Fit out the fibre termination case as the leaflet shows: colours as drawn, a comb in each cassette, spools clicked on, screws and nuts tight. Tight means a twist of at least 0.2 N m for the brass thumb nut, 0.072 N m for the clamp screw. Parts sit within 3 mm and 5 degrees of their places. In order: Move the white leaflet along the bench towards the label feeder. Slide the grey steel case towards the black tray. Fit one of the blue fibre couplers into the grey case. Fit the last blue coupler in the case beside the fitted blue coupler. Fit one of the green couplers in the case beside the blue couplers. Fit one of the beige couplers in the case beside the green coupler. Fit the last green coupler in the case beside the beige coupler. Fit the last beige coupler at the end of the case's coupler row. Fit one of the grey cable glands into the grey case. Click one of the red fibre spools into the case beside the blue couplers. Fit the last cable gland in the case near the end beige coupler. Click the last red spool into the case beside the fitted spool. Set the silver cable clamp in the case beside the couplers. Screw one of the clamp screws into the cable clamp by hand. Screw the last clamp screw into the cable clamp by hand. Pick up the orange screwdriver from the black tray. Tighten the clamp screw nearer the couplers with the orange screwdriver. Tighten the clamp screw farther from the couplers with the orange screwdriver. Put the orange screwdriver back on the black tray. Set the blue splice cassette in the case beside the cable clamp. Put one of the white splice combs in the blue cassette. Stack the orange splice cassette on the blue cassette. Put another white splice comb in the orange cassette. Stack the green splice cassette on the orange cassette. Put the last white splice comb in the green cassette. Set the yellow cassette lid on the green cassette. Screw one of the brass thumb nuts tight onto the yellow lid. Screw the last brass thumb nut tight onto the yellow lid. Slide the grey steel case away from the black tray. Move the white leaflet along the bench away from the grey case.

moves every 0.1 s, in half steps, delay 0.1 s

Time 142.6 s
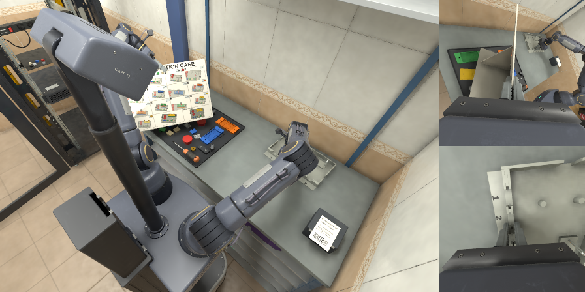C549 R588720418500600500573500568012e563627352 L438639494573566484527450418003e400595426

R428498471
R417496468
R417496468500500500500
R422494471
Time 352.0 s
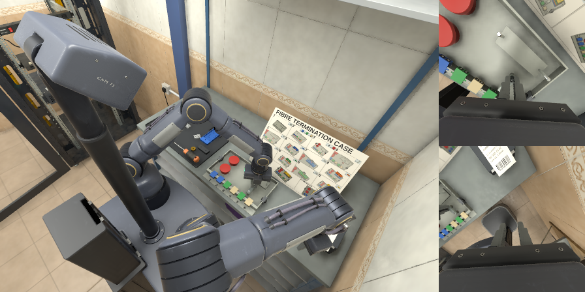C549 R561662302500600500528500404026e492583270 L544713379500600500598500479007e484606389

L500500500499608499500
L500500500499608499500
L500500500499606499500e501520541
L500500500499606499500
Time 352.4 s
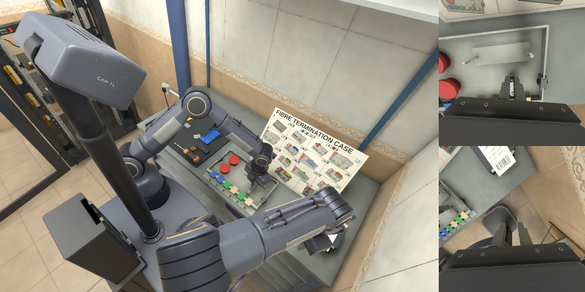C549 R561662302500600500528500404026e492583270 L544713379500600500552500414007e484609397

L499500499499606499500
L499500499500606500500
L499500499500610500500
L499500499499606499500
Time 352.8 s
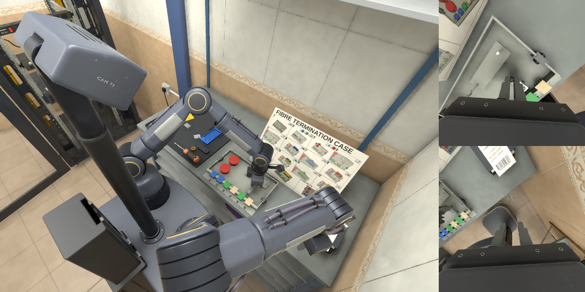C549 R561662302500600500528500404026e492583270 L544713378500600500484500401007e484613404

L499500499497608500500
L499500499497608500500
L497500500499606499500e500526531
L497500500499606499500
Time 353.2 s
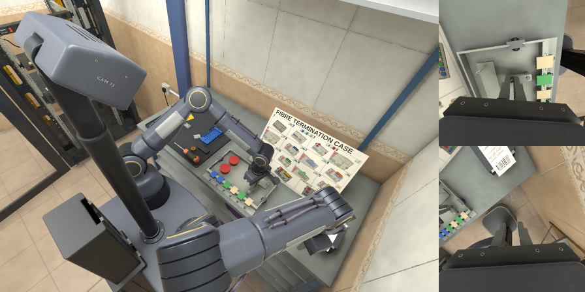C549 R561662302500600500528500404026e492583270 L544713378499600500412499452007e484617410

L497500500499608499500
L497500500499608499500
L497500500499610499500
L497500500499606499500
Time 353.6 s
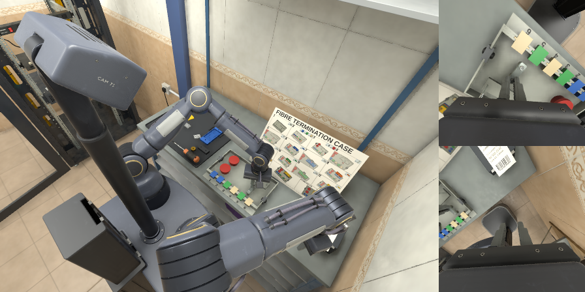C549 R561662302500600500528500404026e492583270 L544713378500600500405500530007e484622416

L497500500499608499500e500528523
L497500500499600499500
L497500500500562500500
L497500500500520500500
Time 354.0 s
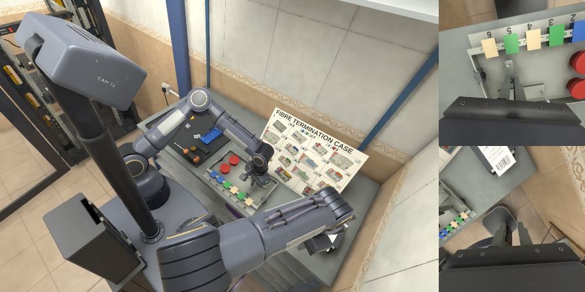C549 R561662302500600500528500404026e492583270 L544713378500600500454500589007e484627420

hold
hold
L497500500500500500510
L497500500500502500500
hold
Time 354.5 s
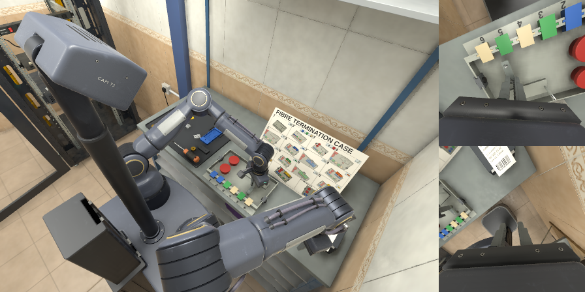C549 R561662302500600500528500404026e492583270 L544713378500600500462500593007e484628420

hold
hold
hold
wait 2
L497472500
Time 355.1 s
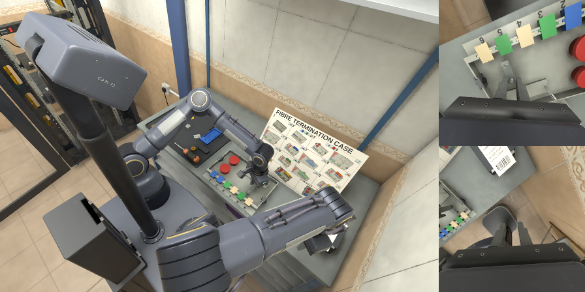C549 R561662302500600500528500404026e492583270 L544714378500600500463500593017e484628420

L494448503500498500513
L480440511500486500500
L463450522500474500500
L450470532499468499500
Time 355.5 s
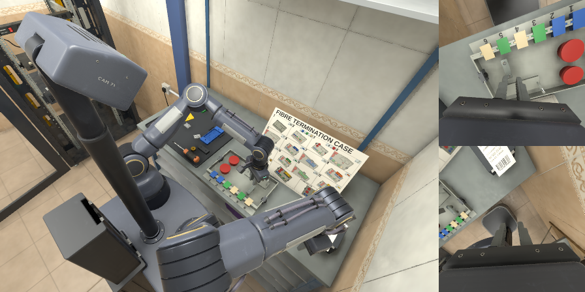C549 R561662302500600500528500404026e492583270 L542704380500600500456500590017e480623420

L444490535500464500500
L443498536500462500500e454478528
L442498535500460500500
L442500535500460500500
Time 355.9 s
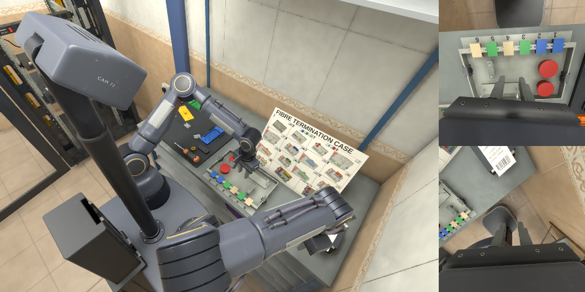C549 R561662302500600500528500404026e492583270 L530702388500600500434500575030e470616426

L442500535500462500500
L443498536500462500500
L444498535500462500500
L444500535501462501500
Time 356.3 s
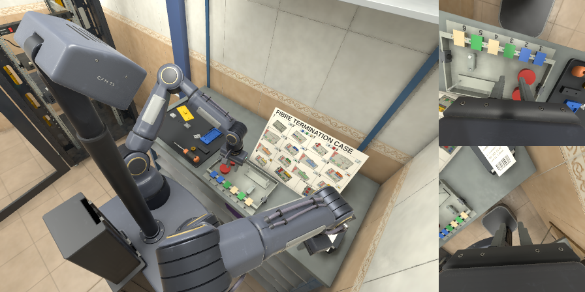C549 R561662302500600500528500404026e492583270 L518702395501600500415501552030e458609430

L442500535500462503500
L442498535499462501500
L444498535500462500500
L444498535500462500500
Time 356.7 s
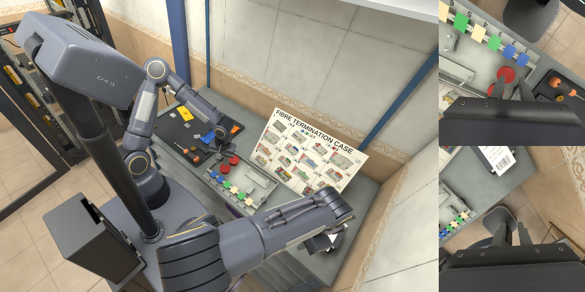C549 R561662302500600500528500404026e492583270 L506702403500600499403500526030e446604431

L443500536500460500500
L443500533500462500500
L442498535500462500500e445482492
L444498535501462501500
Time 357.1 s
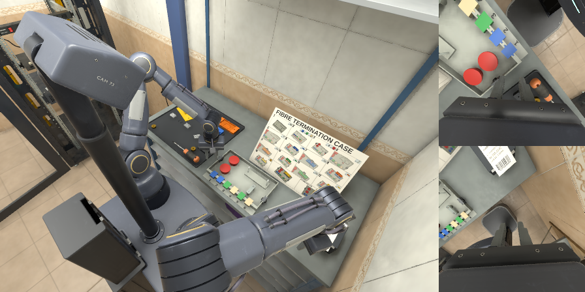C549 R561662302500600500528500404026e492583270 L494702411501600499400501497030e434598429

L442500535501460501500
L443500533500462500500
L444498535500462500500
L444498535500462500500
